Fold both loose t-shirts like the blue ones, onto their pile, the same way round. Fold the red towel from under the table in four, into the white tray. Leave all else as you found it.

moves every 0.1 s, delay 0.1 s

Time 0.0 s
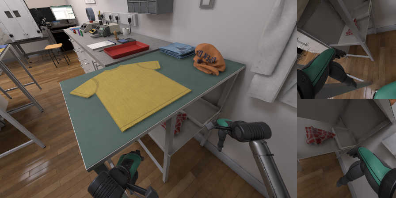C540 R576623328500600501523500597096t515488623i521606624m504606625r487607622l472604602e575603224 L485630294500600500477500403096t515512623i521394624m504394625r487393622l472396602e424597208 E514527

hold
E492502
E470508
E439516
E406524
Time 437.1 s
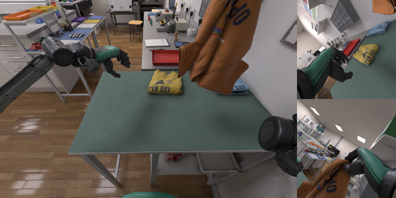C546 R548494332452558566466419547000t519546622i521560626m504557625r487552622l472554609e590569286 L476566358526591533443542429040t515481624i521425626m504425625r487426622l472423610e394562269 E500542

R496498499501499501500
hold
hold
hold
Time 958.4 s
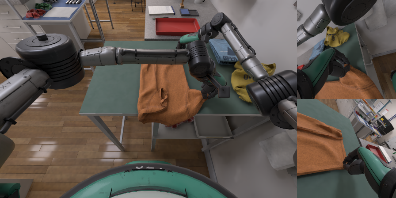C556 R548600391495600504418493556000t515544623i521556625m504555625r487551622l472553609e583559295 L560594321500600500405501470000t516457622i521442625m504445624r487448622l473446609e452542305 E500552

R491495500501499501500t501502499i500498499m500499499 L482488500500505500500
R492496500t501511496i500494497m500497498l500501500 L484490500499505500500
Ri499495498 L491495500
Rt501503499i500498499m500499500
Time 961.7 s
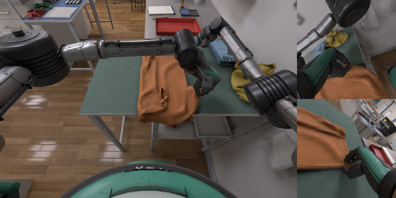C556 R549605390495600503415495553013t516539620i521565624m504570624r487570622l472572609e582560296 L552589321501600500403501477000t516457622i521442625m504445624r487448622l473446609e444540305 E500552

Rt499483505i501506502m500501502r500501500l500501500
Rt499486504
R500502500
Rt499497501r500497500l500497500
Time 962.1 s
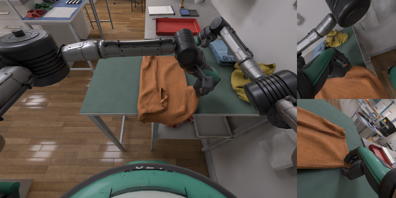C556 R549604390495600503415494553027t515528623i521569625m504570625r487570622l472572609e582560296 L552589321501600500403501477000t516457622i521442625m504445624r487448622l473446609e444540306 E500552

R500503500t500502500i500498500m500499500r500494500l500494500
Rt500507498i499496499m500498499
Rt501512497i499493498m500497499
hold
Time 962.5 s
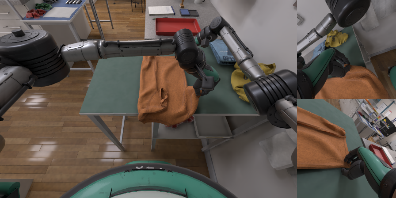C556 R549605390495600503415495553022t515530623i521567625m504568625r487565622l472567609e582559296 L552589321501600500403501477000t516457622i521442625m504445624r487448622l473446609e444540306 E500552

Rt500506499i500496500
Rt500501500r500499500l500499500
Rt500505499i500496500m500497500r500498500l500498500
Rt501507498i500494499m500496500
Rt501510497i500492498m500495500r500498500l500498500
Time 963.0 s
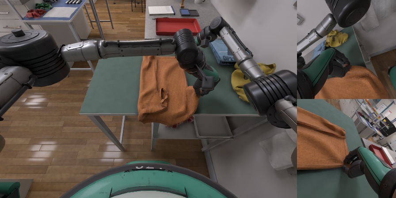C556 R549605390495600503415494553011t516539621i521563625m504566624r487564622l472565609e582560296 L552589321501600500403501477000t516457622i521442625m504445624r487448622l473446609e444540306 E500552

R500502500t501510497i500492498m500495499r500497500l500498500 L500500500
Rt501509497i500493498m500495499r500497500l500497500
Rt500507498r500497500l501497500
Rt500508497i500492498m500496500r500497500l501497500
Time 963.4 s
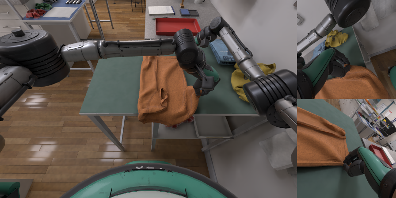C556 R549605390495600503415494553000t517546620i521559624m504561624r487561622l472563609e581559296 L552589321501600500403501477000t516457622i521442625m504445624r487448622l473446609e444540306 E500552

Ri500491497r500497500l500497500
Rt501510496i499490497m500497499
Rt501511495i499489496m500496498r500498500l500498500
R500503499t501512495
R500503500m500496499
